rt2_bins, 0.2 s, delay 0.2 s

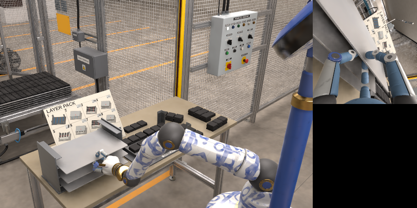R 760 215 922, 99 0 -12, 6 -87 50, 18, tips 0 -21 147, 9 5 142, -17 10 146. Base. Camera -297 853 1773, 65 -63 -43, -69 -73 1

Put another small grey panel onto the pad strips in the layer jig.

0 128 128 128 128 128 128 225 128 128 128 125 127 125 129 127 128 128 128 128
